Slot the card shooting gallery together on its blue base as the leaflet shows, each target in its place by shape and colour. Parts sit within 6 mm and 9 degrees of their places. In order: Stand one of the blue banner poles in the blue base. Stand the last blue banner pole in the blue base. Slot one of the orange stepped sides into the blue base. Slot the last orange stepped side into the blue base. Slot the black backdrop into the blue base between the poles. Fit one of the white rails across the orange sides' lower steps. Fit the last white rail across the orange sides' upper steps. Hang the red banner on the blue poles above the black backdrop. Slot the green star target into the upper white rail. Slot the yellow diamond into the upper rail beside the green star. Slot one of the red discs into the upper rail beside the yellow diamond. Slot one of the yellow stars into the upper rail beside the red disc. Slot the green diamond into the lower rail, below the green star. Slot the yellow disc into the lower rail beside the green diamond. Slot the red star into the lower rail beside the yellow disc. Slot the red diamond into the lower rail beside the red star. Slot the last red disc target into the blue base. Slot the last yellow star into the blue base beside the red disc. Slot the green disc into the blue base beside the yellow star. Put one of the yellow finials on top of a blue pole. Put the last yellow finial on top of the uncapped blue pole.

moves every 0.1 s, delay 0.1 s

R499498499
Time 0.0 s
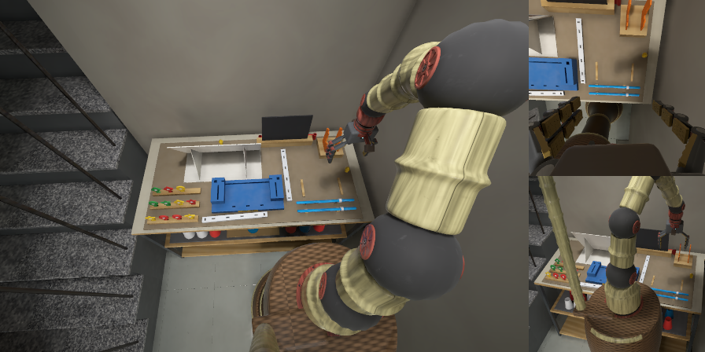C562 R577689371500600500599500512132e556542302

B501504500
B504514500
B508528500
R495498499 B511541500
B514552500
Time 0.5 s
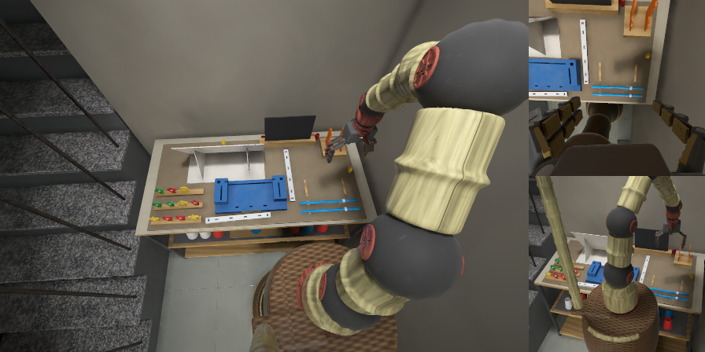C562 R575689372499600500599501512132e553543302

B516559500
B517563501
B517562501
B516558500
B514550500
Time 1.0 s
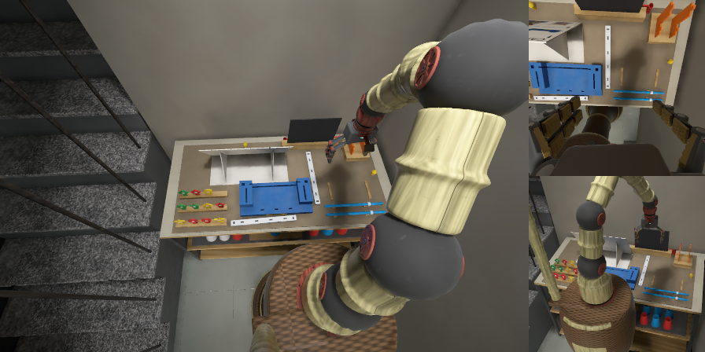C562 R578688371500600500599500512132e558542302

B510539500
B507525501
hold
hold
hold
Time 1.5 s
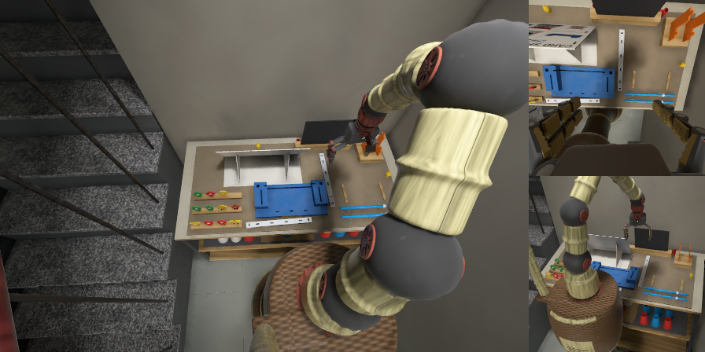C562 R579688371500600500599500512132e559542301

hold
hold
hold
hold
hold
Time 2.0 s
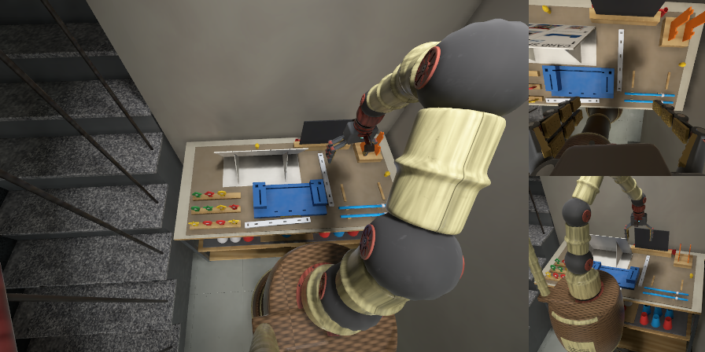C562 R577688371500600500599500512132e557542302

hold
R500499499
R500504499e500507504
R499511499e500515503
R499520498e500523504
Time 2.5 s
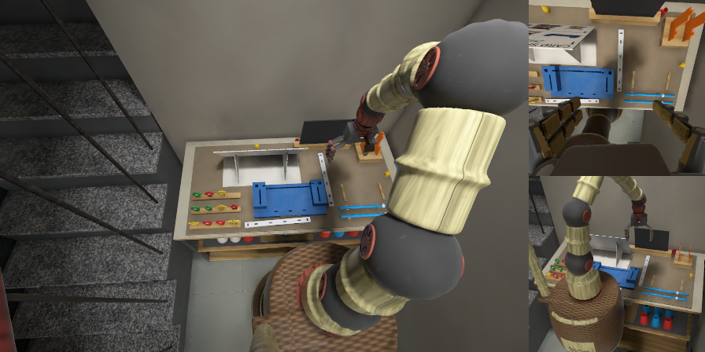C562 R577689372500600500599500512132e556543302

R499525499e501526505
R500526499e501527506
R500524499e501526505
R500521498e500524503
R499520498e500523503
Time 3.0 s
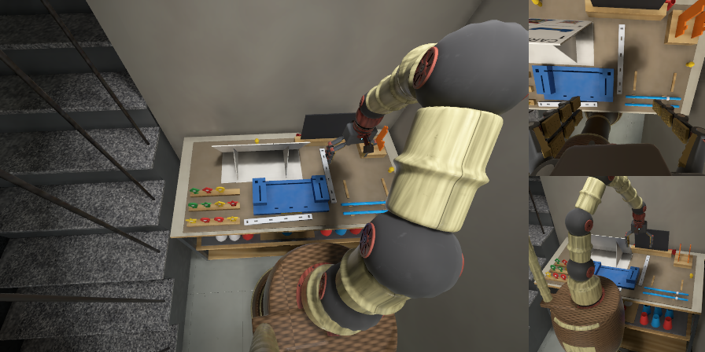C562 R577690371500600500599500512132e557543303

R499519498e500523503
R499516499e499522501
R500510499e499517499
hold
R500498499
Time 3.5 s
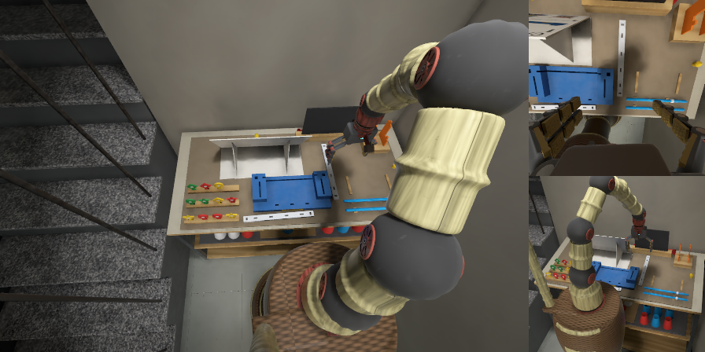C562 R577688371500600500599500512132e556542302

hold
hold
hold
R499493499500500500460
R497486501500499500460
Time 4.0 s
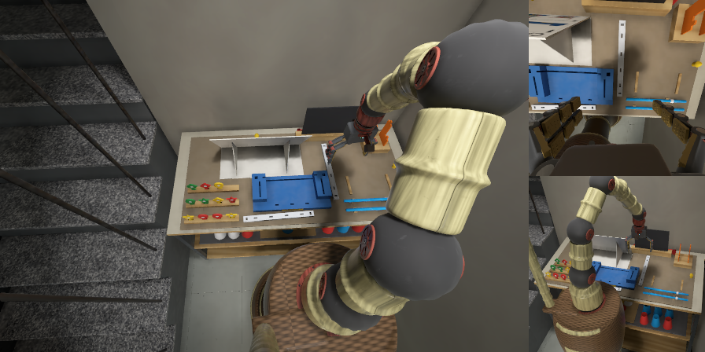C562 R577688371500600499599500512132e556542301

R492479507500497500460
R484479514500494500500
R474484524500491500460
R466492532500487500460
R461496539500485500460
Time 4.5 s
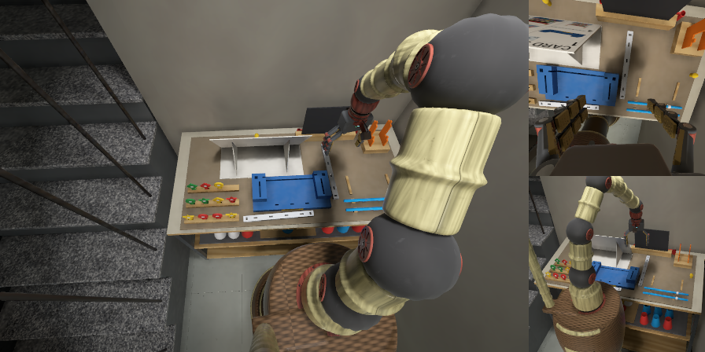C562 R568680381500600500597500525108e552542304

R459497540500484500460
R458496540501484500460
R459495539501484501460
R459495539501484501460
R459496540501484501460
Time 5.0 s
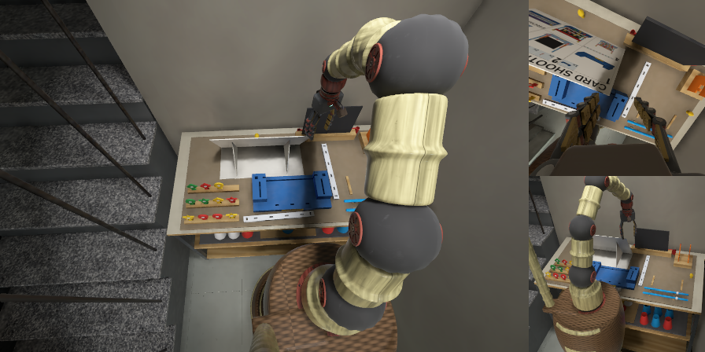C562 R548679402500600499586500550062e544548316

R459496542501484500466
R459496541501484500500
R459496541501484501500
R459496540501484501500
R459496540501484501500
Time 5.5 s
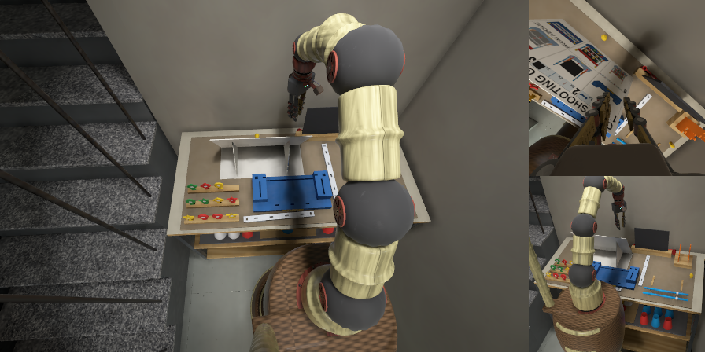C562 R527678423500600499569500573028e535560329

R460498539501484500500
R463506536501486501500
R468516532501487501500
R477529524501490501500
R485540516501494500500
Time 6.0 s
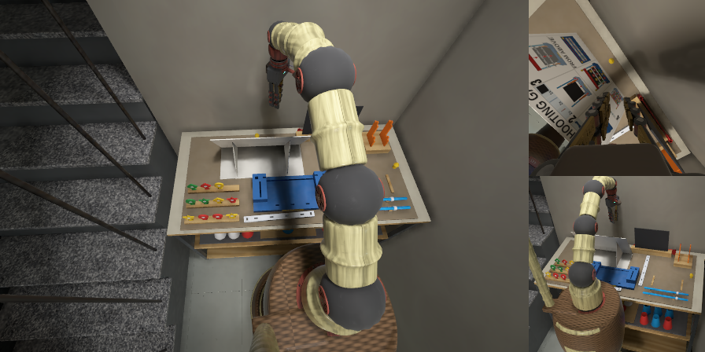C562 R510684441500600499549501587028e526577342

R494550507501497500500
R500556501
R502558498
R502558499
R502558499
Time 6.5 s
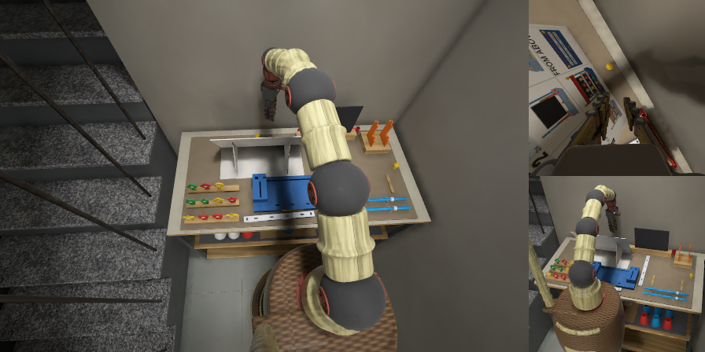C562 R507711443501600499547500588028e524594350

R503557498
R503549498
R503538499
R502525499
R502515498
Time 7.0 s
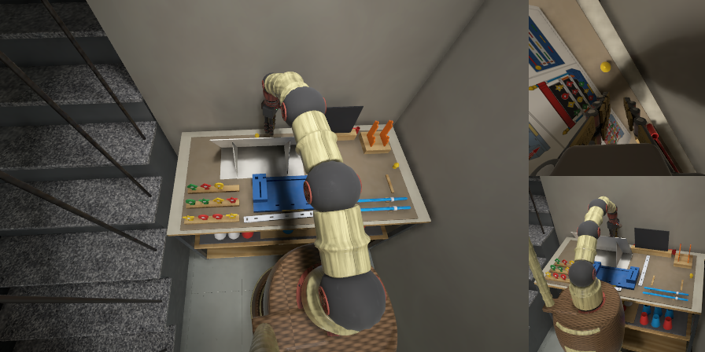C562 R508735443501600499547500588028e523609354

R501506498
R501501498
hold
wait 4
R502497498
hold
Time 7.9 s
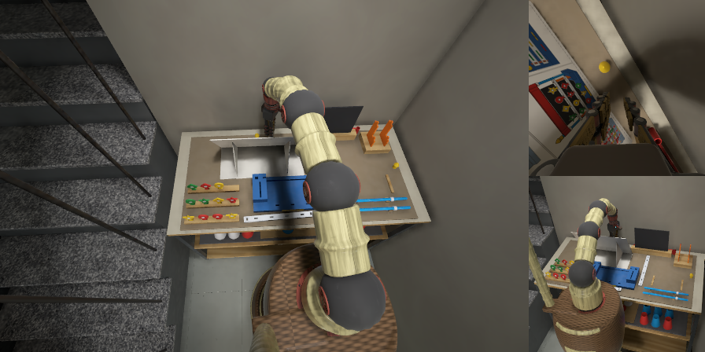C562 R508737443501600500547500588028e523610354

R502496498
hold
hold
hold
R501493499
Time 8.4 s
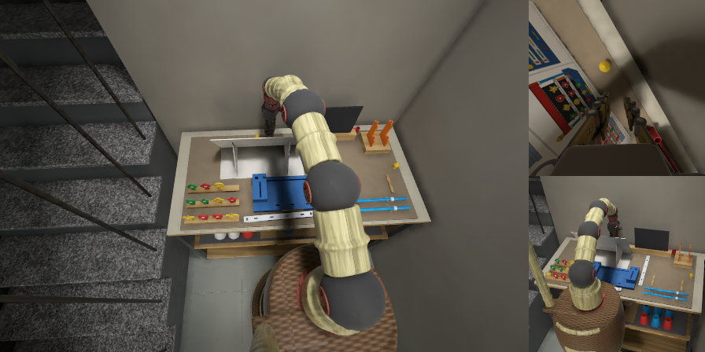C562 R508736443501600500547500588028e523610354

R501485499
R501470499
R501458498
R501447498
R501443498
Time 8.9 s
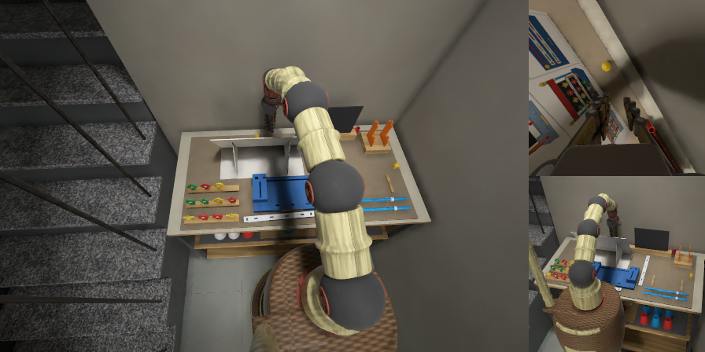C562 R508721442501600500547499588028e524598351

R501441499
R502442499
R508446497
R515451494499499500500
R525463491499497501500
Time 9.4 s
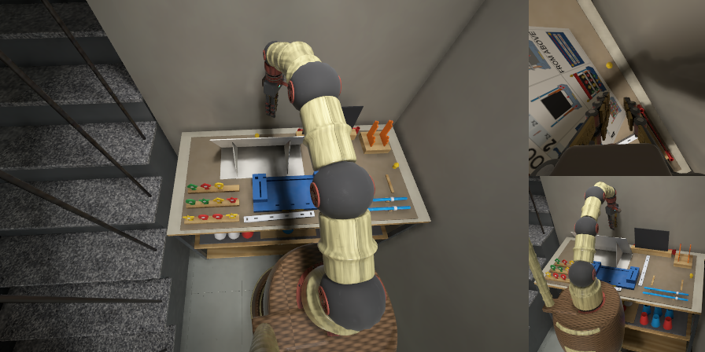C562 R511694442501600500547499588028e526582345

R534477487499496500500
R543493484500496500500
R549502482500495500500
R553507478500495500500
R553508475499494500500
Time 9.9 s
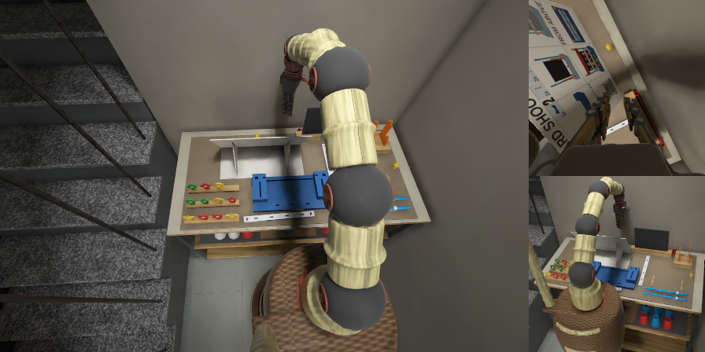C562 R531691434500600500539500592028e536572339

R551508472499494500500
R549509470500494499500
R547509468500495499500
R546509466500495499500
R545508465500495500500
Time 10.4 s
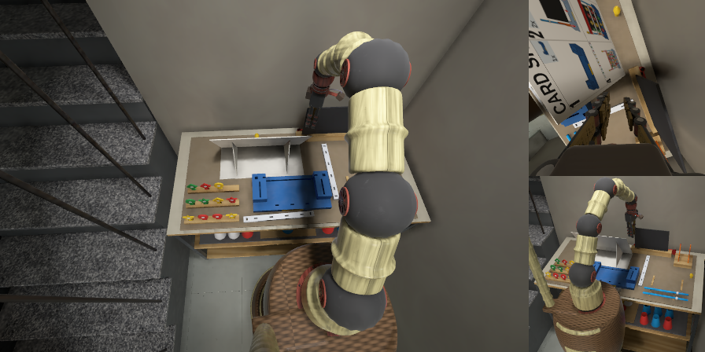C562 R555696419500600500530500595028e548565332

R543509463499494500500
R542508461499494499500
R541509460499494499500
R541508460500495499500
R541509461500495500500
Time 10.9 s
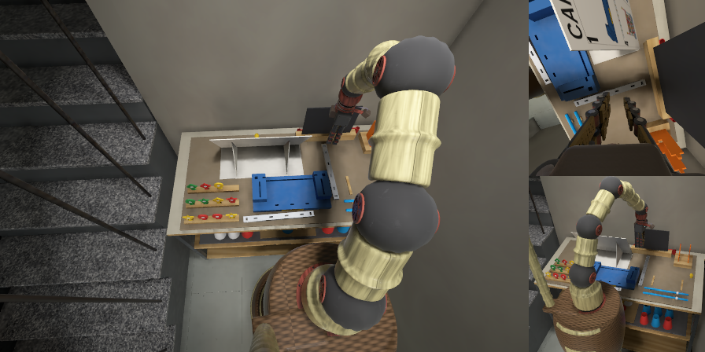C562 R576701400500600500521500598028e558560324

R540509461500495499500
R540509461499494499500
R540508460499494499500
R541508460499495500500
R541508460500495499500
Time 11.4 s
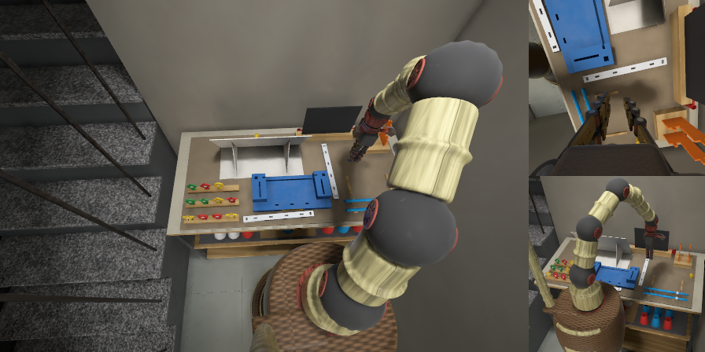C562 R597706380500600500511500599028e569557316

R540509460500494499500
R540509461500494499500
R540509462499495499500
R538515463499495499500
R535522465499495499500
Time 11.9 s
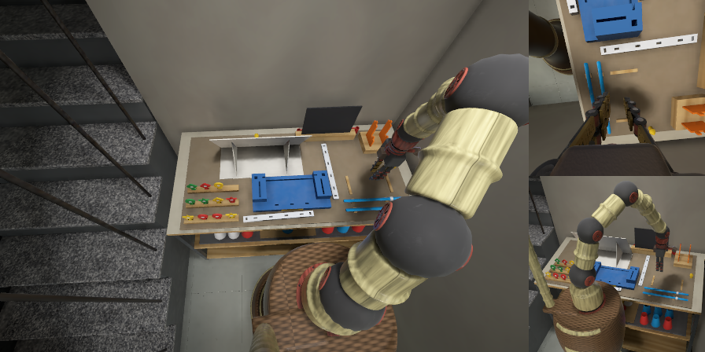C562 R616712361500600500501500600028e581558309

R528532472500496499500
R520539480
R510541489500499499500
R504535495500499499500
R500524498
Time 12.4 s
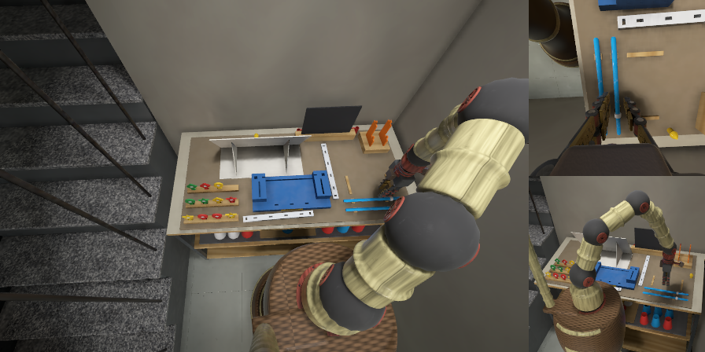C562 R625731352500600500497500600028e592570312

R499514499
R499505500
hold
hold
hold
hold
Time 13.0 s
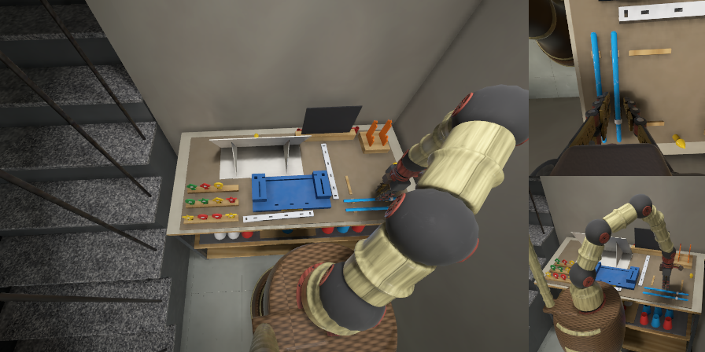C562 R625735352500600500497500600028e593573313

hold
R498498500
hold
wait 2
R499503499
R499508498
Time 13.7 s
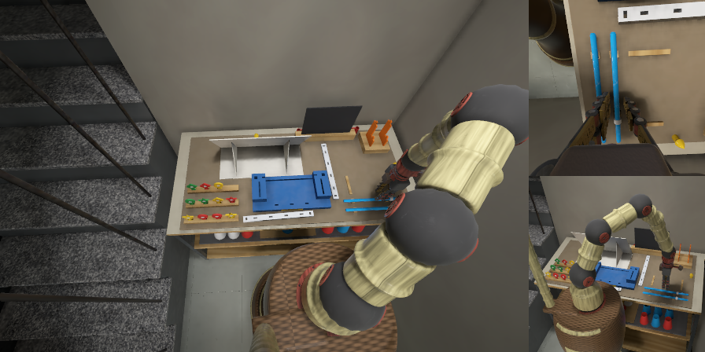C562 R625736353500600500497500600028e593573314

R498515498
R499519499
R499522499
R499521499500500500482
R500515499
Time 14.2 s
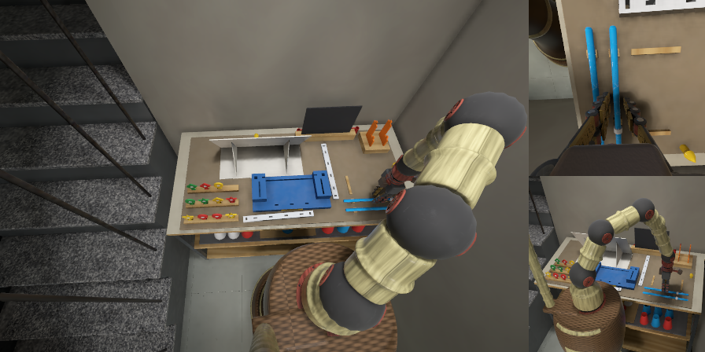C562 R625746352500600500497500600028e596581317

R499509499
R499503498
R499500499
hold
hold
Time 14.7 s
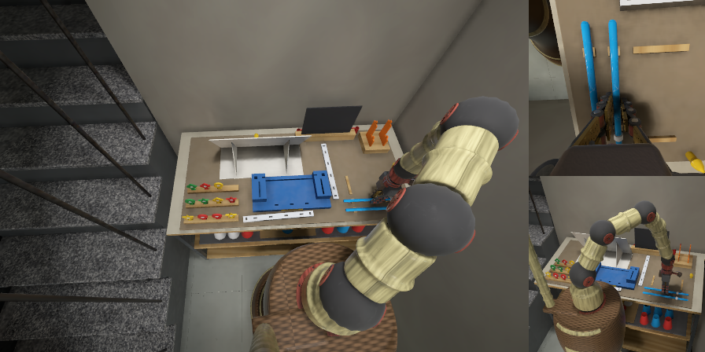C562 R625749352500600500497500600013e597584318

hold
hold
R499498499500500500496
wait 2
R500492499
R500484499
R499470499
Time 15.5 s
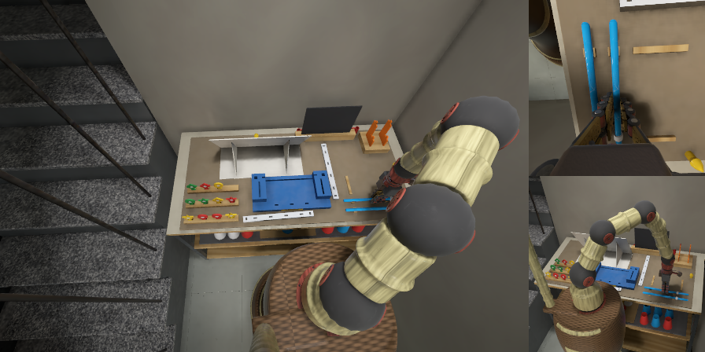C562 R625746352500600500497500600013e596581317

R497460498
R492450500500500498500
R485449501501499496500
R473454503501498492500
R463463504502498489500
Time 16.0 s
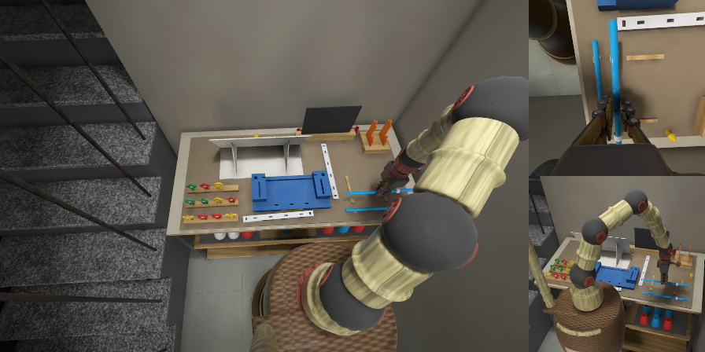C562 R619724353506600502496498600013e584563310

R455474506503498486500
R453482507503497486500
R451487507504497485500
R450487507504497485500
R447487508505497484500
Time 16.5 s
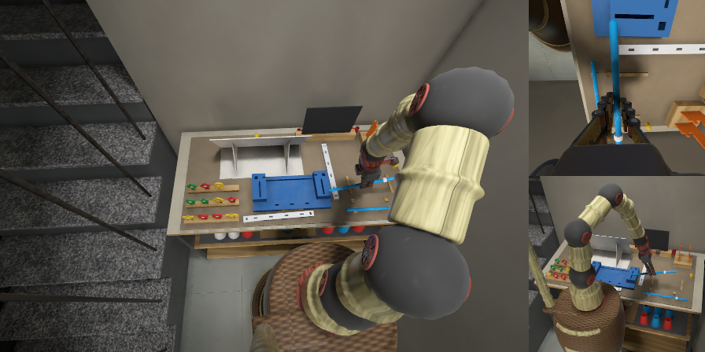C562 R597715357531595507490496599013e558559301

R446487508505497484500
R445488508505497484500
R445487509504497484500
R445487509504497484500
R445487508504497484500
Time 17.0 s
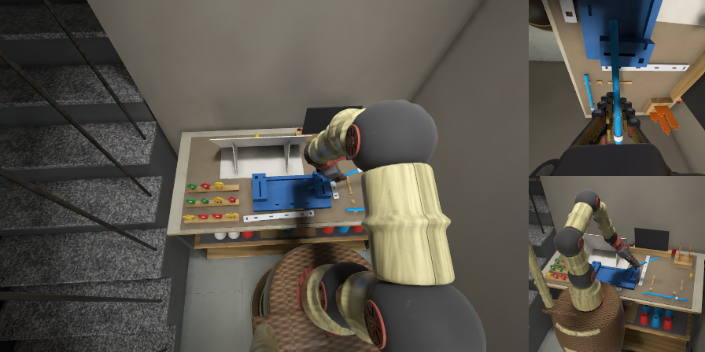C562 R570709363557581516482493598013e536564296

R445488508504497484500
R445487508504497484500
R446488508504497483500
R446487508504497483500
R446488508504497483500
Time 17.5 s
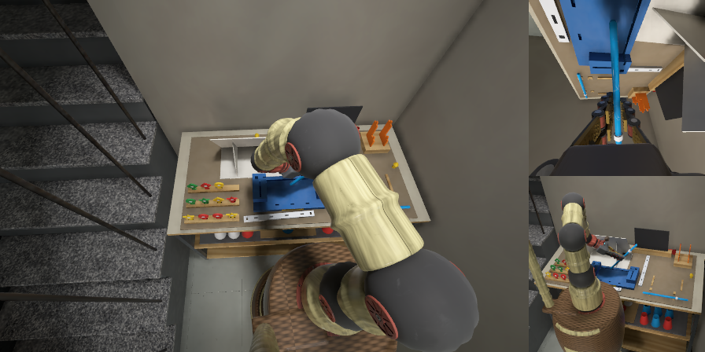C562 R542703367577558525474493596013e515573300

R446488507504497483500
R447488507504497483500
R447487507504497483500
R447487508504497483500
R447488507504497483500
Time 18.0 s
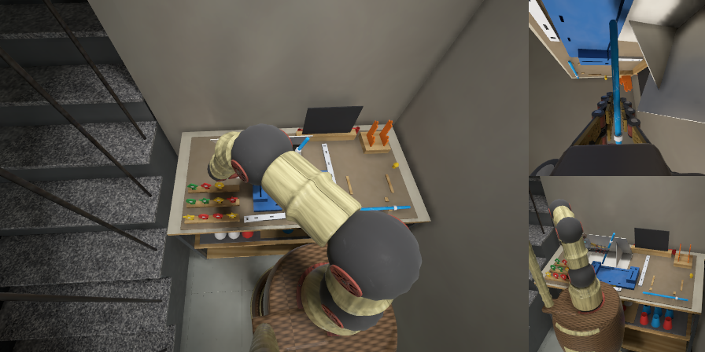C562 R514696372589531533467495594013e493587305

R448488507504498483500
R450488507504498484500
R456492507503498486500
R465497506502497488500
R477507504501498491500
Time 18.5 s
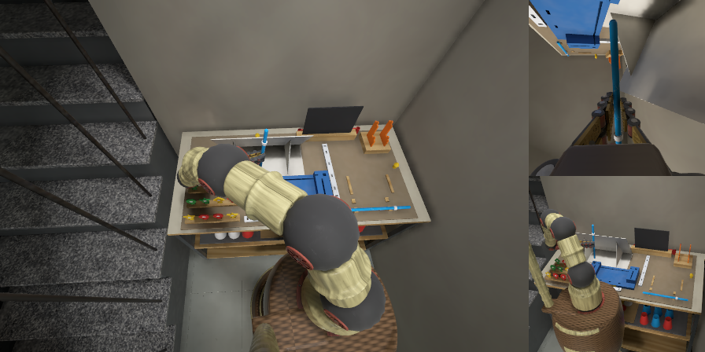C562 R490692376592505538462498592013e476604307

R487517502501499494500
R495521501
R500517501
R503509500
Re501512500
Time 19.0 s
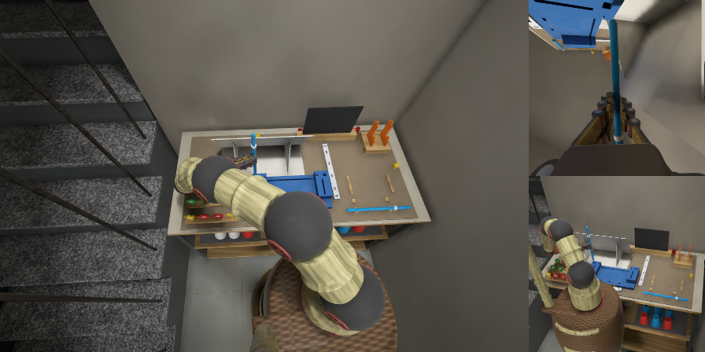C562 R486700377592500539461500592013e472615308

hold
hold
R501499500
R501499500
hold
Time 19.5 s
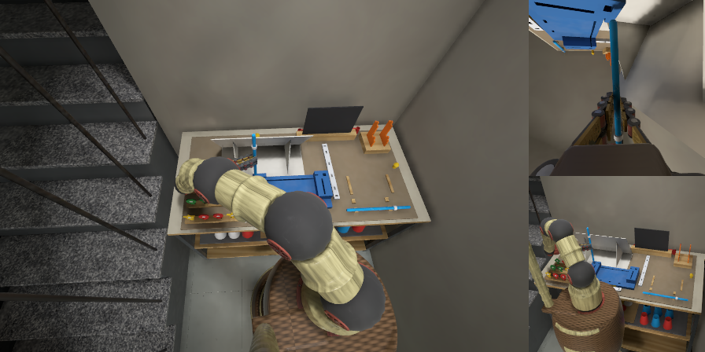C562 R486700377592500539461500592013e472616308

R502498499
R503498499
R503498499
hold
hold
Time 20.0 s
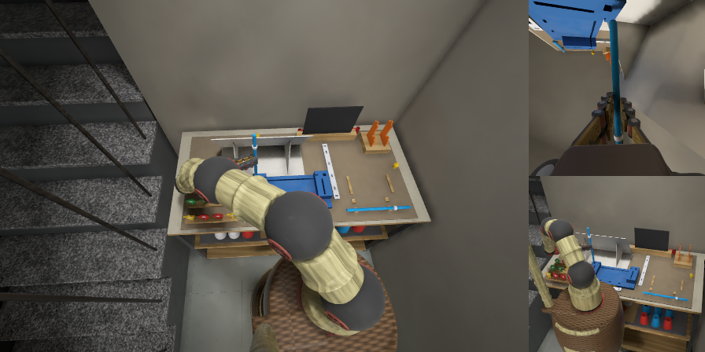C562 R487700377592500539461500592013e472616308

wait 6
R501499498
R501501497
R500503496
R500504496
R500504496499500500500
R502503497
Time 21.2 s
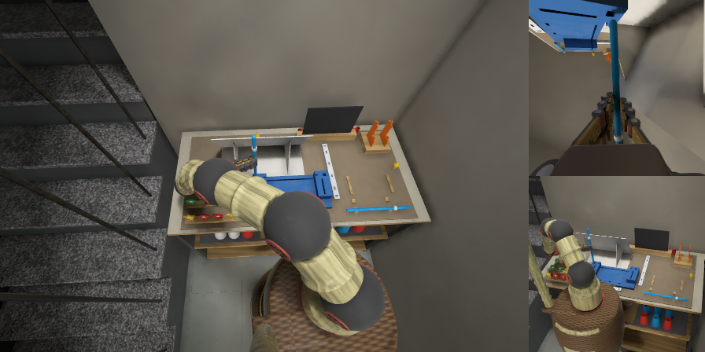C562 R486702376592500539461500592013e471617308

R503503498
R504503500
R505504500
R504503501
R503503500
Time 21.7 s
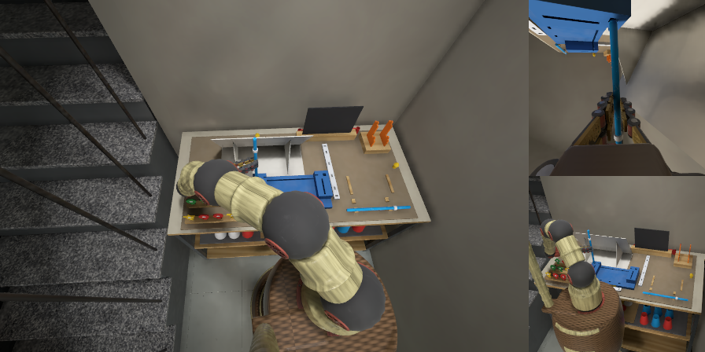C562 R487705376592500539461501592013e472619309

R501503499
R500504498
R500505498
R501505499
R501505499
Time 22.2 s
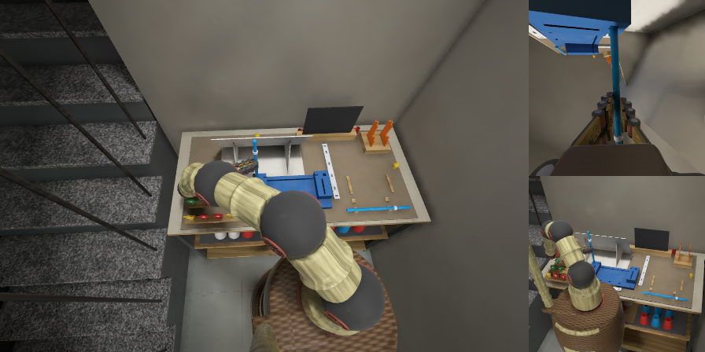C562 R487708376592500539461501592013e471621309

R501505499
R501504499
R502504499
R502504499
R502505499
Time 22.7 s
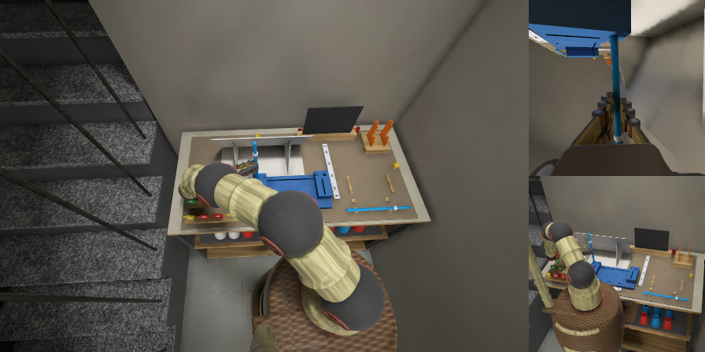C562 R487711376592500539461501592013e471624309

R501504499
R501504499
R501504499
R501505499
R501504499
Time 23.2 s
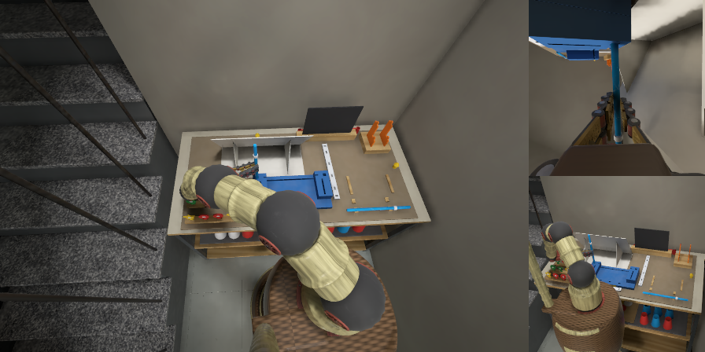C562 R487714375592500539461501592013e470627310

R501504499
R501504499
R501505499
R501505499
R501505499
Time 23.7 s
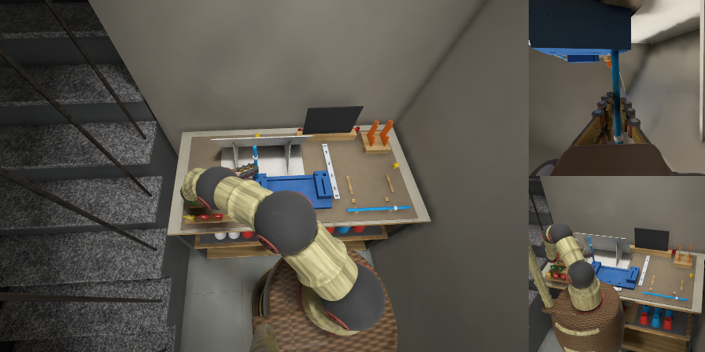C562 R487717376592500539461501592013e470630310

R501505499
hold
R501498499
hold
hold
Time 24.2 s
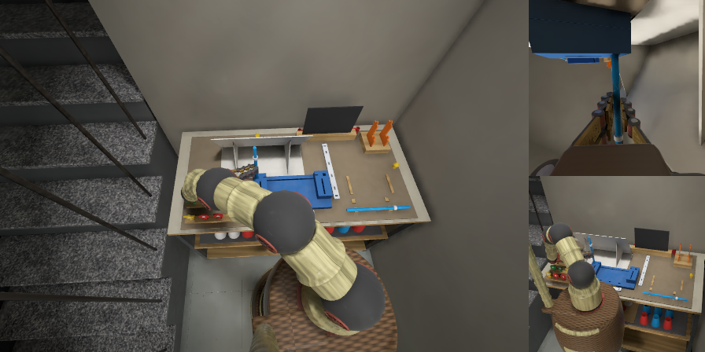C562 R487718376592500539461501592013e469630310

hold
hold
hold
R501498499500500500512
hold
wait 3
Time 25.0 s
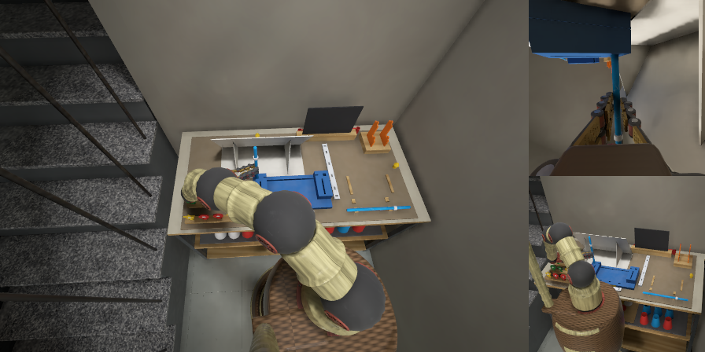C562 R487718376592500539461501592021e470630310

hold
hold
hold
hold
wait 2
R496498497
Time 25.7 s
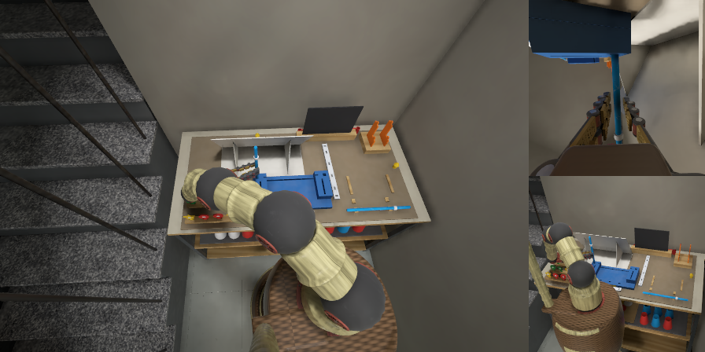C562 R487718376592500539461501592025e470630310

R490498494
R484498491
R484497491
R490490494
R497480497
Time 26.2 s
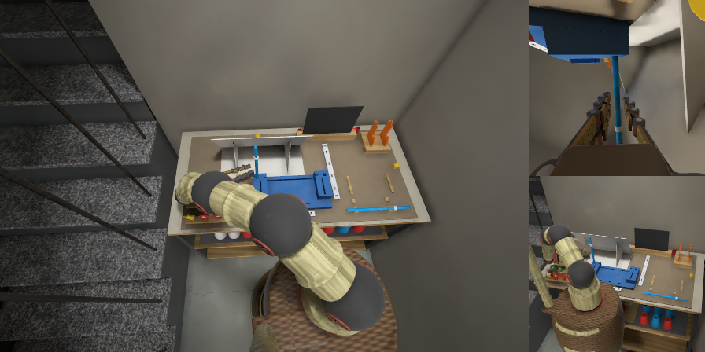C562 R481717373592500539461501592025e467631308

R501465499
R502453499
R501444499
R501441498
R501440498
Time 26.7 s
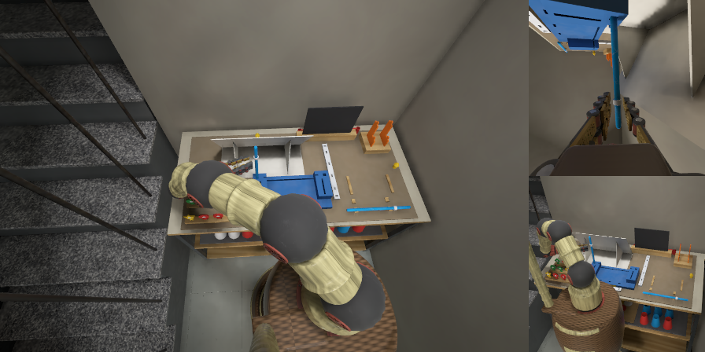C562 R480695373592500540460501592025e469611305

R501440499e511463493
R503441499
R506444498500501501500
R513454496499501503500
R521466495499502506500
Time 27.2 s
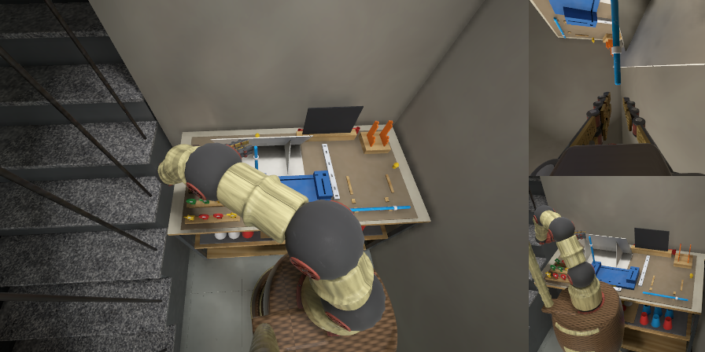C562 R482667372592503540460501592025e477589300

R533484493498503509500
R543497492498503512503
R550510490497503513500
R553516489497503515500
R553521489496504516500
